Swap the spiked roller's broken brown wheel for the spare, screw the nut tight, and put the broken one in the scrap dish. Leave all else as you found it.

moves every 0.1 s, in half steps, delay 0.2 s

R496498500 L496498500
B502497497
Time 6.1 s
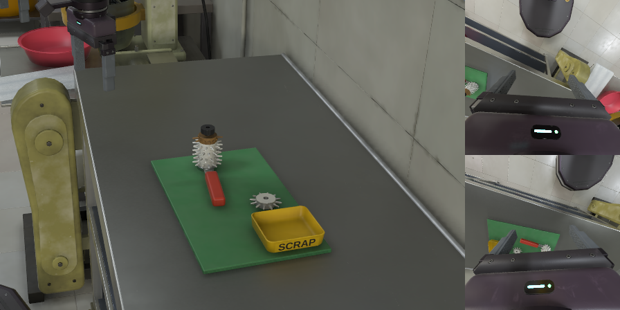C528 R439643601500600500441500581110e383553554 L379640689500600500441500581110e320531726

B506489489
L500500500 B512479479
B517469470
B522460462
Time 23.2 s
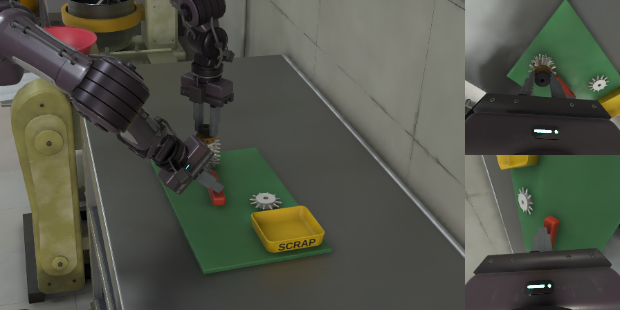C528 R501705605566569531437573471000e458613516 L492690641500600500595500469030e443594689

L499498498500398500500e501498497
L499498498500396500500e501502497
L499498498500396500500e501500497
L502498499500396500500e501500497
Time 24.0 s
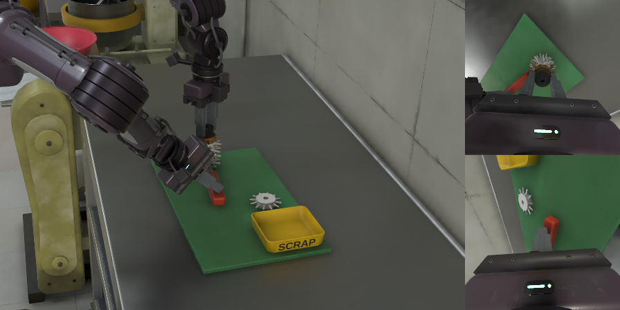C528 R501705605566569531437573472000e458613516 L492690641500600500540500592030e443594689

L500498500500478500500
hold
hold
L500498500500500500510
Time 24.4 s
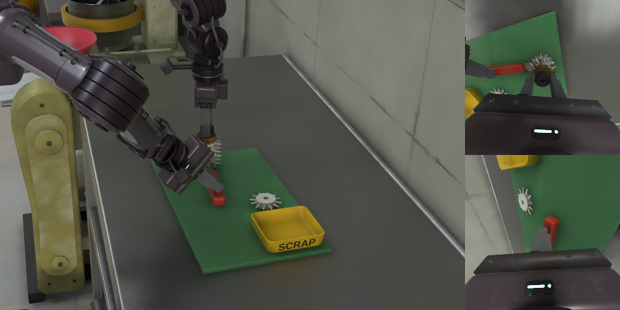C528 R501705605566569531437573472000e458613516 L492690641500600500504500600030e443594689

L498498501500500500509
hold
L498500501
L498500501500508500500
L498500501500546500500
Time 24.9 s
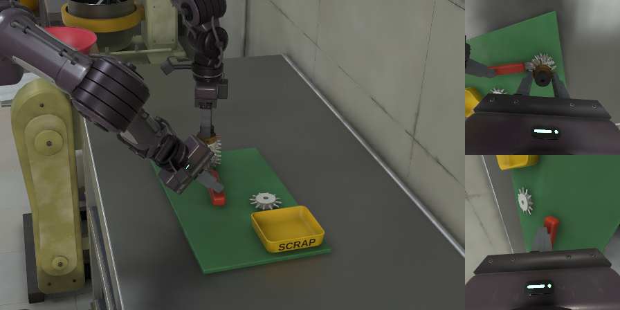C528 R501705605566569531437573472000e459613516 L493689641500600500504500600040e443594689

L498500501500586500500
L498500501500602500500e501468485
L499498503500604500500
L501498502500606500500
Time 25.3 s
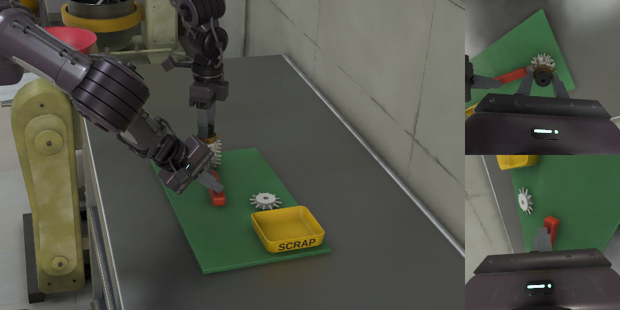C528 R501705605566569531437573472000e458613516 L492690641500600500546500589039e444590688

L500500500500606500500
L499500503500606500500e499468479
L498500501500606500500
L499498503500604500500e499484490
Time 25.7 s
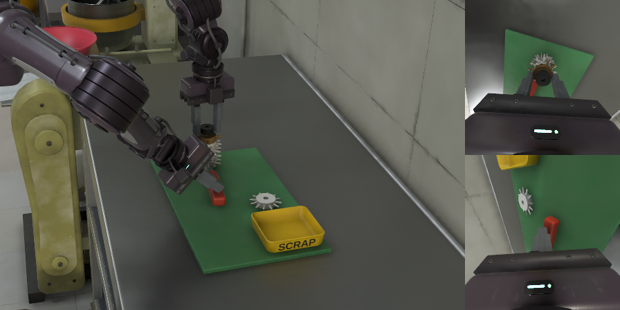C528 R501705605566569531437573472000e458613516 L493690641500600500596500528039e443583684

L498498501500604500500e499498498
L499498503500606500500e499498498
L501500502500606500500e499498498
L500500500500606500500e502506499
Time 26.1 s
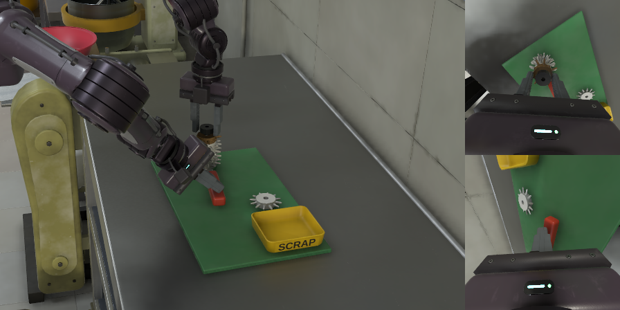C528 R501705605566569531437573472000e458613516 L493690641500600500587500450039e443581683

L498500501500606500500e501504502
L499500503500604500500e499498498
L499500503500604500500e500502500
L500498500500606500500e501506502
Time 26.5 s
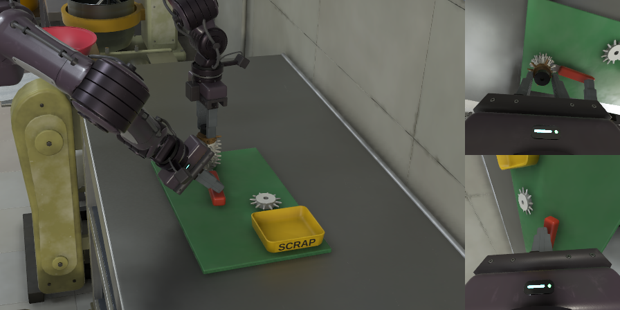C528 R501705605566569531437573472000e458613516 L493690641500600501523500403039e443580682

L500498500500606500500e501506502
L498500501500606500500e502506499
L499500503500606500500e501500497
L499500503500606500500e501498496
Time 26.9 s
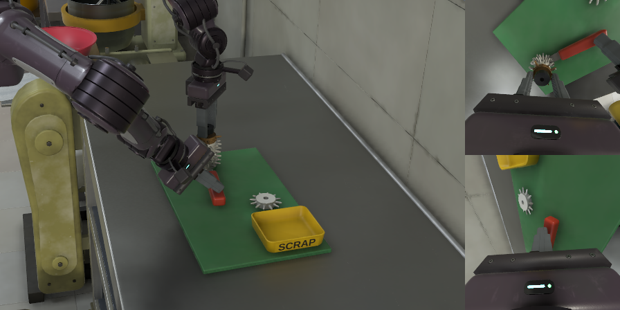C528 R501705605566569531437573472000e458613516 L493690641500600500446501416039e443581683

L498500501500606500500e501502497
L498498501500606500500e501502497
L500498500500606500500e501502497
L500500500501606502500e501502496
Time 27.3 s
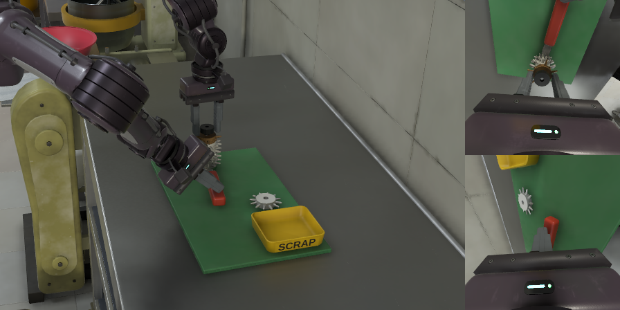C528 R501705605566569531437573472000e458613516 L493690641501600500402501481039e443580683

L498500501501598502500
L499500503500560500500
L499500503500520500500
hold
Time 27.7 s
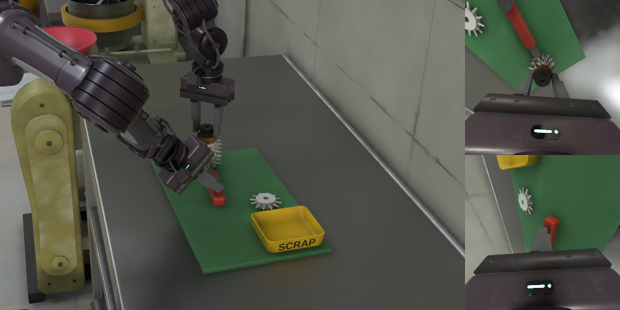C528 R501705605566569531437573472000e458613516 L493690641500600500415500553039e443579681

L499498503500500500461
hold
hold
hold
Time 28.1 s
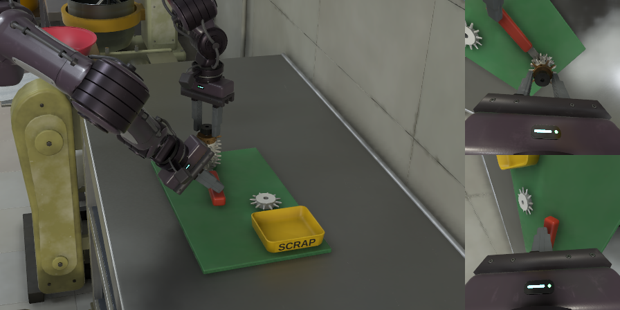C528 R501705605566569531437573472000e458613516 L493690641500600500417500556039e443579681

hold
hold
L498500501500492500500
L498500501500456500500
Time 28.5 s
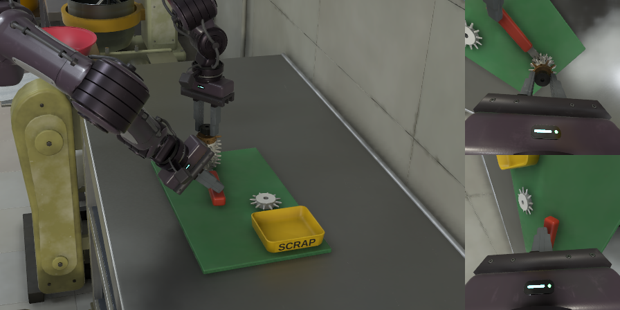C528 R501705605566569531437573472000e458613516 L493690641500600500417500556030e443579681

L498500501500416500500
L498500501500398500500
L498500501499398498500
L498500501499398498500
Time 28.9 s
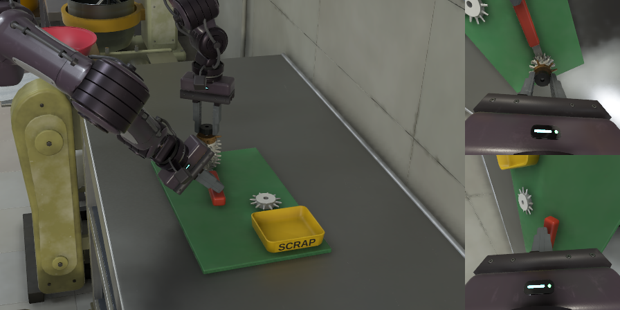C528 R501705605566569531437573472000e458613516 L493689641500600500400500506030e443583684

L498500501500396500500
L498500501500396500500
L498500501499396498500
L498500501499396498500
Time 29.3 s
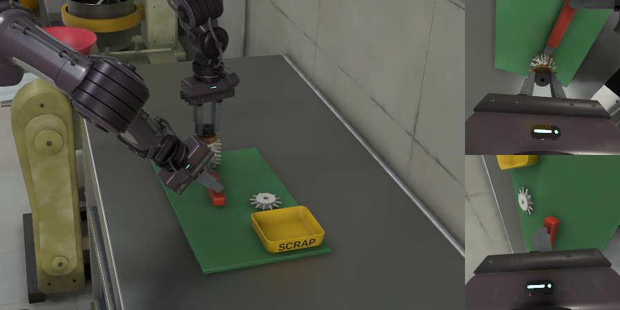C528 R501705605566569531437573472000e458613516 L493689641500600500425500433030e443590688

L498500501500396500500e501518502
L498500501500398500500e501504497
L498500501500398500500e501498497
L498500501500396500500e501500497
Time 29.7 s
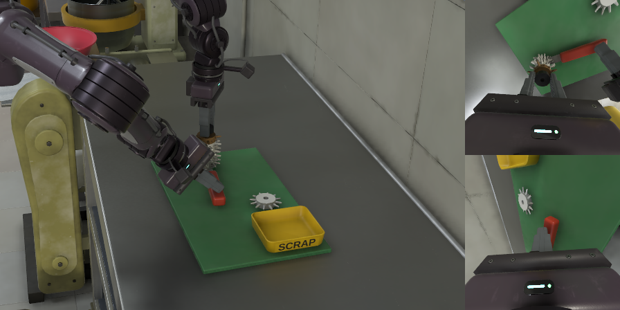C528 R501705605566569531437573472000e458613516 L493689641500600500495500400030e443593689

L498500501500396500500e501502496
L498500501500396500500e501504496
L497500499500396500500e501506496
L497500499500396500500e501500497
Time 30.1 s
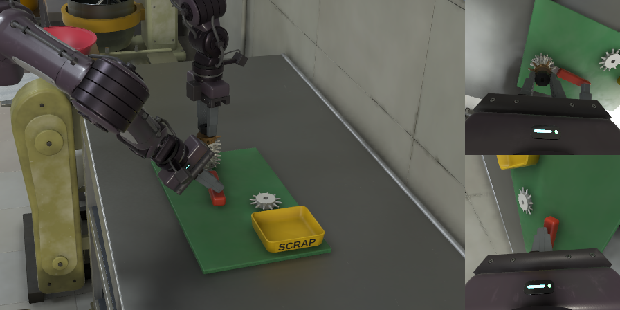C528 R501705605566569531438573472000e458613516 L493689641500600500568500427030e443593689

L497500499500396500500e501500497
L499500498500396500500e502498493
L499500498500398500500e502500493
L499500498500398500500e501506497
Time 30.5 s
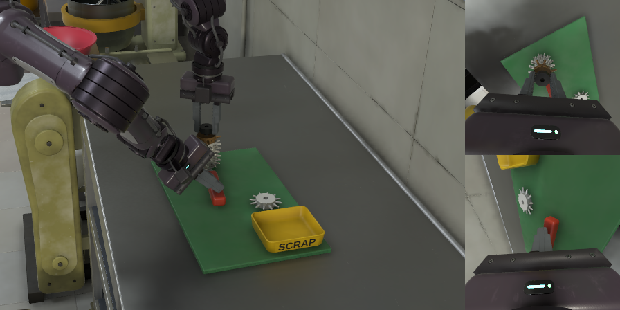C528 R501705605566569531438573471000e458613516 L493689641500600500600500497030e443593689

L499500498500396500500e502500493
L500500500500396500500e501502497
L500500500500396500500e501504497
L500500500500396500500e501500497
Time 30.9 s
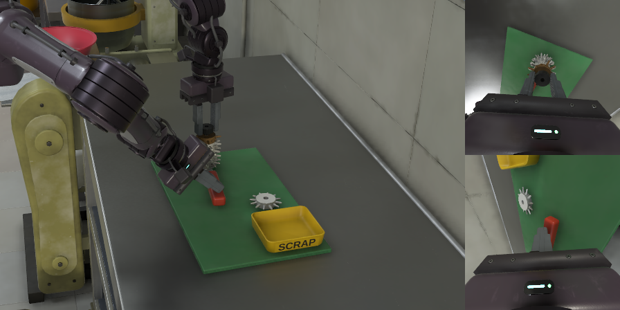C528 R501705605566569531438573471000e458613516 L493689641500600500573500569030e443593690

L500500500500396500500e501502497
L500500500500396500500
L500500500500404500500
L500500500500440500500
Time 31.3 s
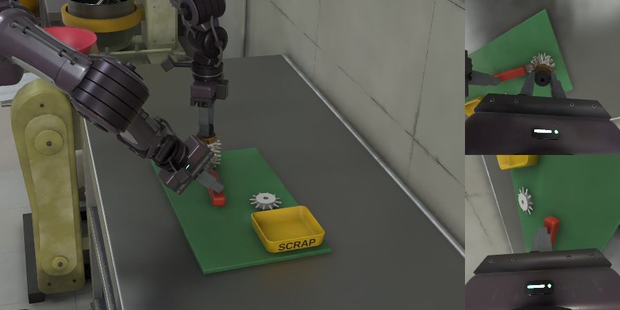C528 R501705605566569531437573472000e458613516 L493689641500600500502500600030e443595690

hold
hold
L500500500500500500500
L500500500500500500510
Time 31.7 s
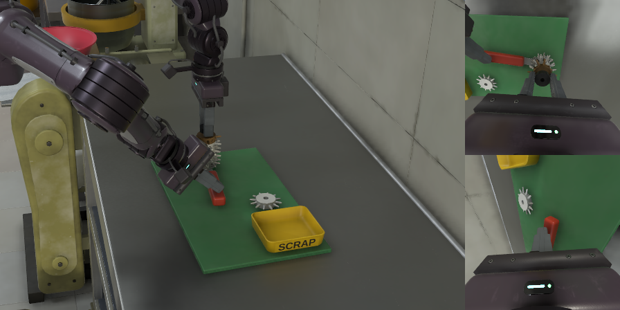C528 R501705605566569531437573472000e458613516 L493689641500600500475500597030e443597690

L500500500500500500509
hold
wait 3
L499500503500508500500
L499500503500544500500e502482493
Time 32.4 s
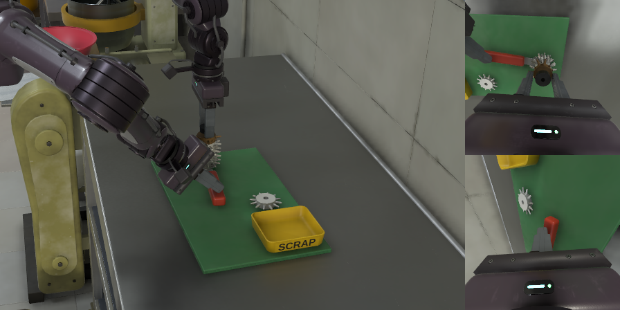C528 R501705605566569531437573472000e458613516 L493689641500600500475500597039e443597690

L498498501500582500500
L498498501500600500500
L498500501500602500500
L499500503500602500500e500472489
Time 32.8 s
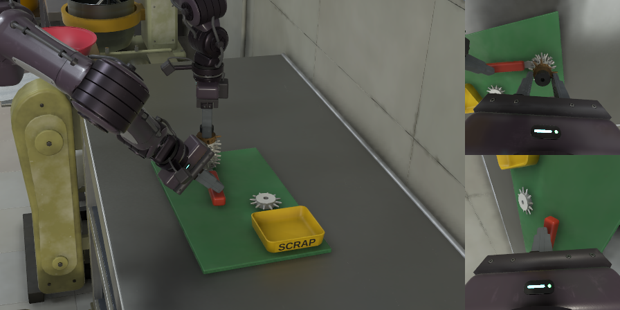C528 R501705605566569531437573472000e458613516 L493689641500600500517500598039e443593689

L499500503500602500500
L500498500500604500500
L498498501500604500500e500470481
L499500503500602500500
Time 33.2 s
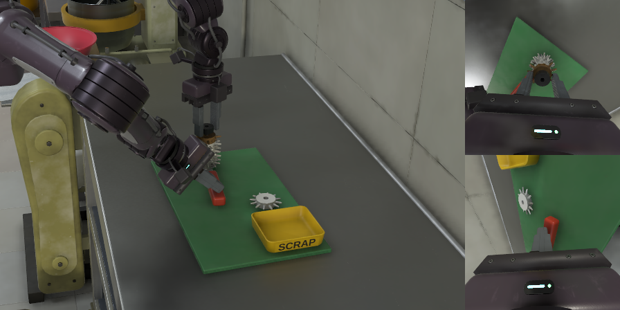C528 R501705605566569531437573472000e458613516 L493689641500600500587500549039e443587686

L499500503500602500500
L498500501500602500500
L498498501500602500500e500490489
L498498501500602500500e501500497
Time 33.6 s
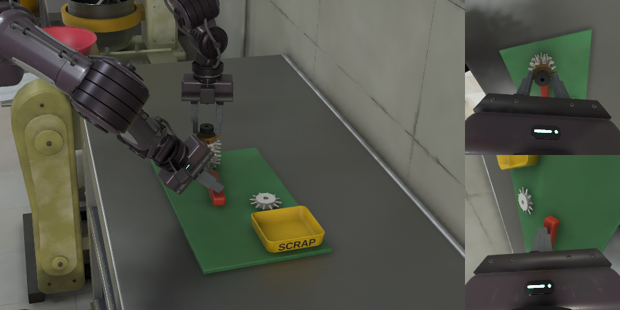C528 R501705605566569531437573472000e458613516 L493689641500600500598500482039e443581683

L501500502500602500500e502506499
L501500502500604500500e501504497
L498500501500604500500e501502497
L498498501500602500500e500502500
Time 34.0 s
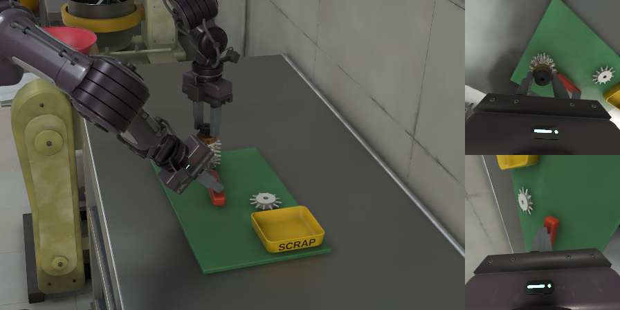C528 R501705605566569531437573472000e458613516 L493689641500600500557500418039e443580683

L498498501500602500500e500502500
L501500502500602500500e500502500
L501500502500602500500e501502497
L498500501500602500500e501502497
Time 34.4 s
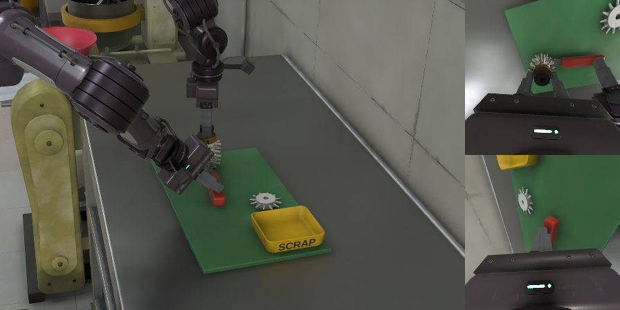C528 R501705605566569531437573472000e458613516 L493689641500600500472500404039e443580683

L498500501500604500500e500502500
L499500503500604500500e501504502
L499498503500602500500e500500500
L498498501500602500500e501502497
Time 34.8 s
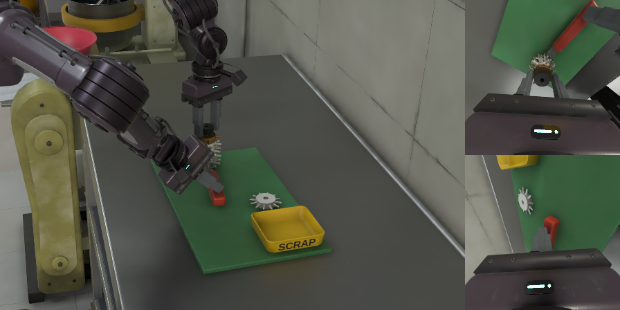C528 R501705605566569531437573472000e458613516 L493689641500600500417500444039e443580683

L500500500500602500500e502508499
L501500502500602500500
L499500503500596500500
L498498501500560500500
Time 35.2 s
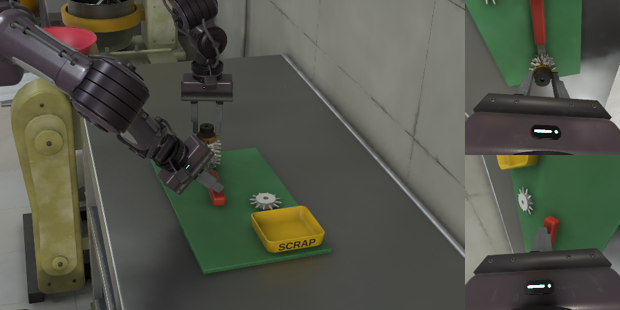C528 R501705605566569531437573472000e458613516 L493689641501600500402501518039e443580682

hold
L498500501
L498502501501500502461
L498500501
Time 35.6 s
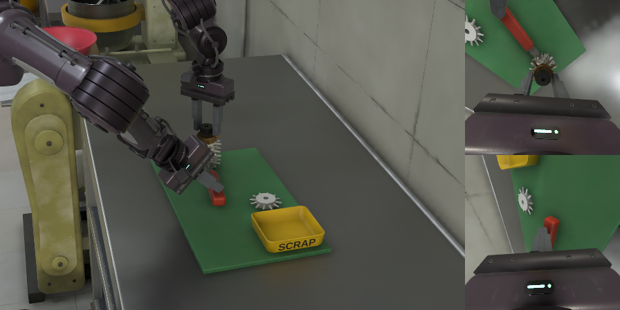C528 R501705605566569531437573472000e458613516 L493689641501600500415500552039e443577681

hold
hold
hold
hold
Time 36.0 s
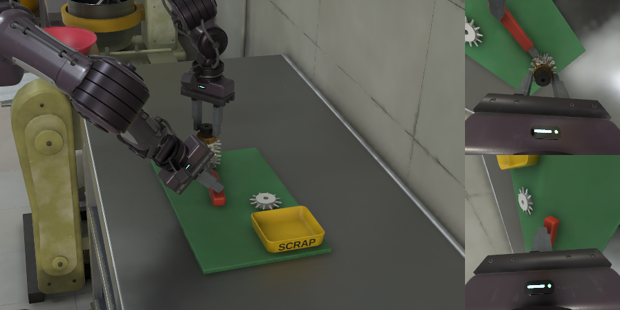C528 R501705605566569531437573472000e458613516 L493689641500600501415499553031e443578680

L500500500499492498500
L500500500499456498500
L500500500497418499500
L500500500497400499500
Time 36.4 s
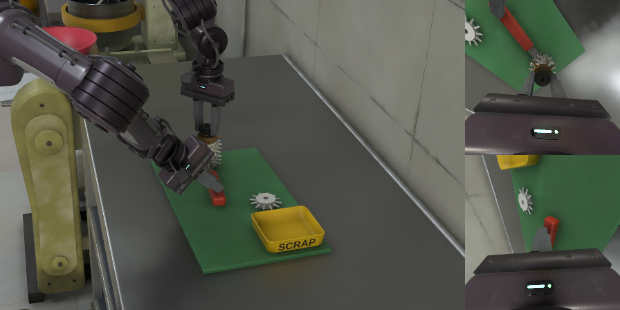C528 R501705605566569531437573472000e458613516 L493689641500600501408500540031e443579681

L498500501499396498500
L498500501499396498500
L498500501499396498500
L500500500500396500500
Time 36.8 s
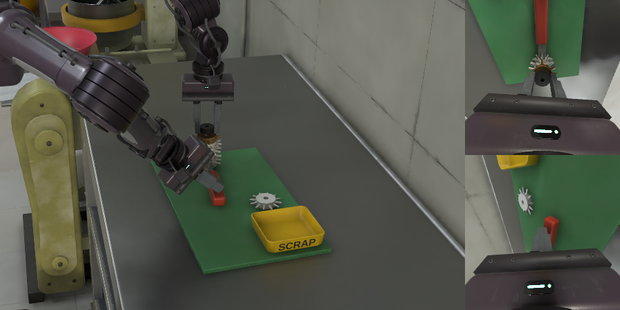C528 R501705605566569531437573472000e458613516 L493689641500600500404500473031e443585686

L500500500500396500500
L498500501499396498500
L498500501501396497500
L498500501502398499500e501512497
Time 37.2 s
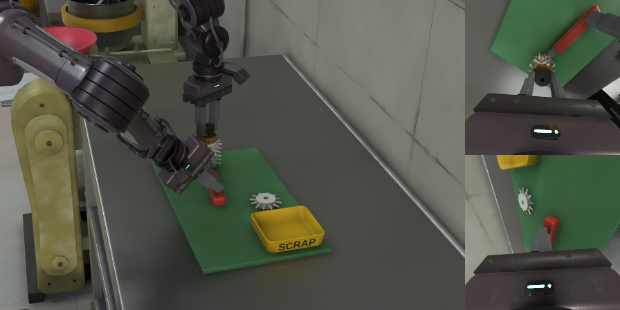C528 R501705605566569531437573472000e458613516 L493689641500600500452500412031e443592689

L498500501500398500500e501500497
L498500501500396500500e501498497
L498500501500396500500e501498491
L498500501500396500500e501500496
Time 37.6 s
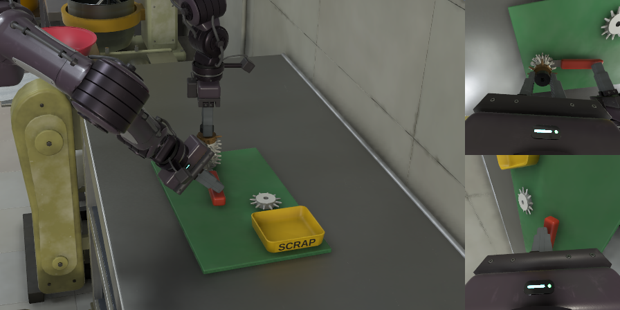C528 R501705605566569531437573472000e458613516 L493689641500600500538500407031e443593689

L498500501500396500500e501502497
L498500501500398500500e501504497
L498500501500396500500e501500491
L500500500500396500500e502498493
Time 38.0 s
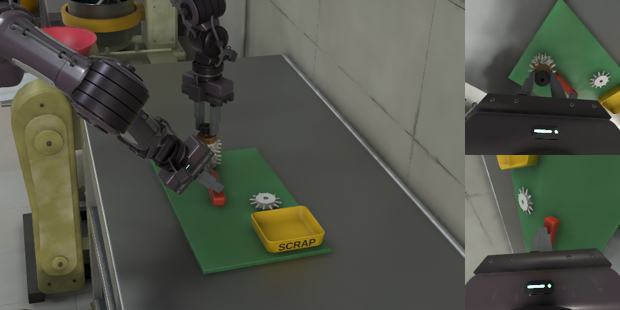C528 R501705605566569531437573472000e459613516 L493689641500600500588500453031e443593690

L500500500500396500500
L500500500500396500500e501502497
L498500501500396500500e501498491
L498500501500398500500e501500496
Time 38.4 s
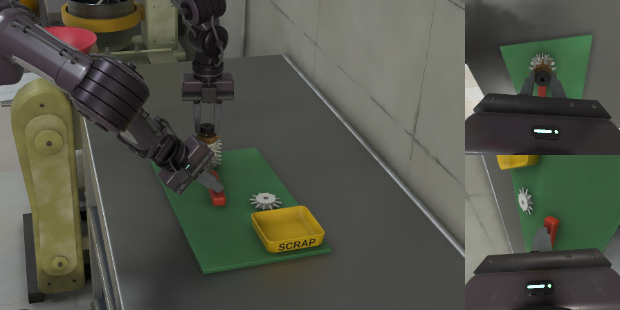C528 R501705605566569531437573472000e458613516 L493689641500600500595500530031e443593689

L498500501500398500500e501500497
L500500500500396500500e502506499
L500500500500396500500e501502497
L500500500500396500500e501506497
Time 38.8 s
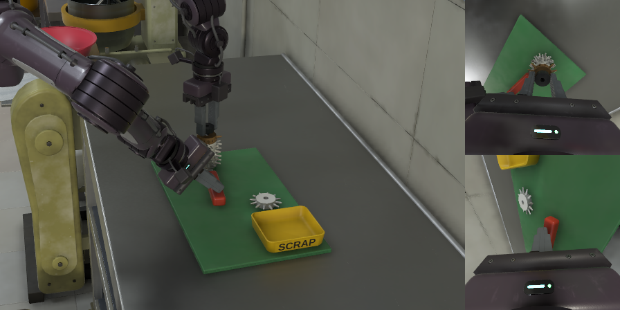C528 R501705605566569531437573472000e459613516 L493689641500600500546500589031e443593689

L500500500500402500500
L500500500500440500500
L498500501500480500500
hold
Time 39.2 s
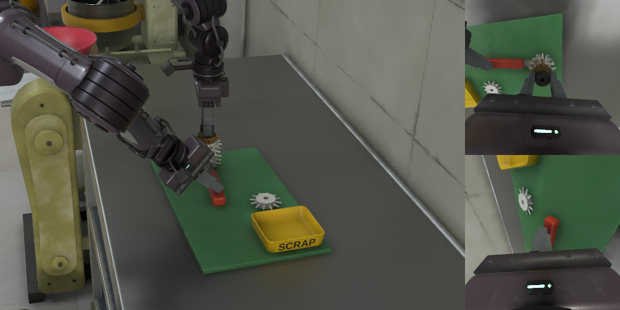C528 R501705605566569531437573472000e458613516 L493689641500600500475500597031e443596690

hold
hold
hold
L500500500
L500502500
hold
hold
L498500501
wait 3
L500500500500500500510
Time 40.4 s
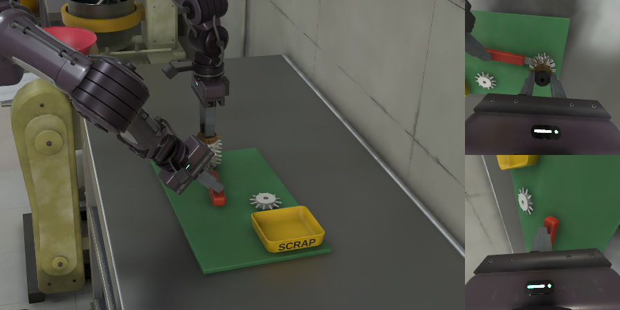C528 R501705605566569531437573472000e458613516 L493689641500600500472500596031e443596690

L500500500500500500508
hold
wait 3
L497500503500516500500
L498500501500556500500
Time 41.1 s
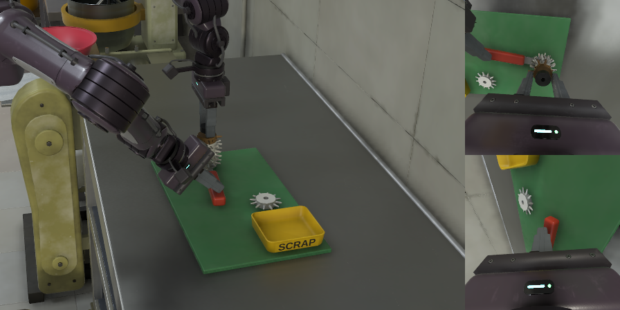C528 R501705605566569531437573472000e458613516 L493689641500600500472500596039e443596690

L500500500500590500500
L500500500500602500500e501472491
L498500501500604500500
L499498503500604500500
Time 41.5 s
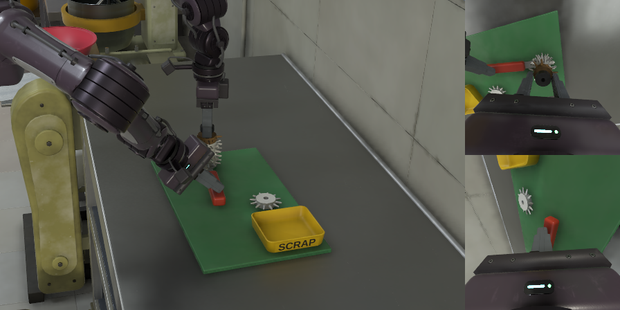C528 R501705605566569531437573472000e458613516 L493689641500600500520500598039e444592688

L498498501500604500500e500472487
L498498501500602500500
L501500502500602500500e500470481
L501500502500604500500
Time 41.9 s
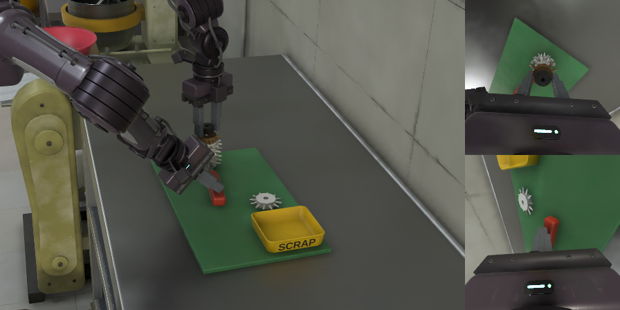C528 R501705605566569531437573472000e458613516 L493689641500600500584500554039e443586686

L498498501500604500500
L498500501500604500500e499488490
L498500501500604500500e501500496
L499498503500602500500e502506499
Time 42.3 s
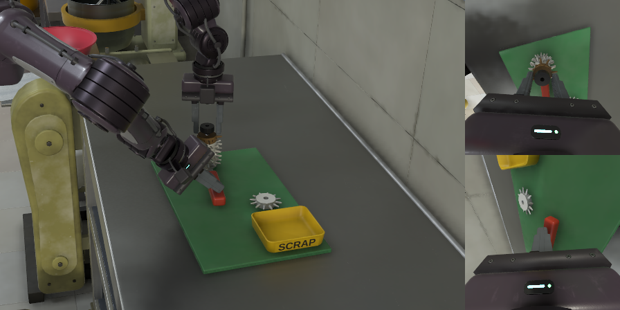C528 R501705605566569531437573472000e458613516 L493689641500600500598500478039e443581682

L499498503500602500500e501500497
L499500503500604500500e501500496
L498500501500604500500e501504497
L500500500500604500500e500502500
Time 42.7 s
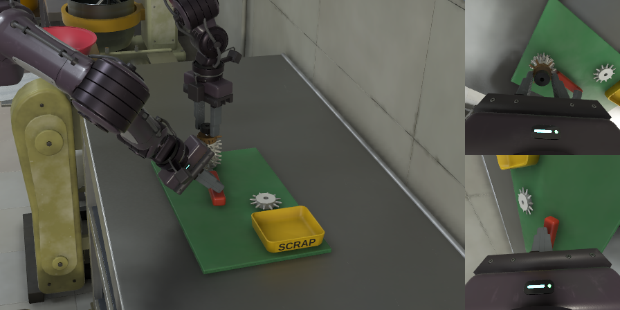C528 R501705605566569531437573472000e458613516 L493689641500600500553500415039e443580682

L500500500500604500500e501502497
L498498501500604500500e501502497
L499498503500602500500e501502497
L499500503500604500500e500502500
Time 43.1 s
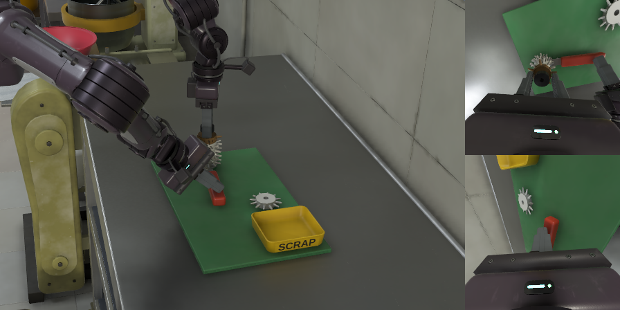C528 R501705605566569531437573472000e458613516 L493689641500600500477500403039e443580682

L499500503500604500500e501502497
L498500501500604500500e501502497
L500500500498604501500e501502497
L498500501498604501500e502506499
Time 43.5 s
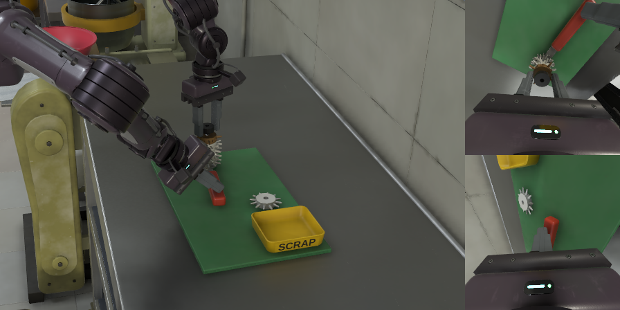C528 R501705605566569531437573472000e458613516 L493689641500600500414501448039e443580682

L499498503500604500500e501502497
L498500501500602500500e501500496
L498500501500586500500
L499500503500546500500
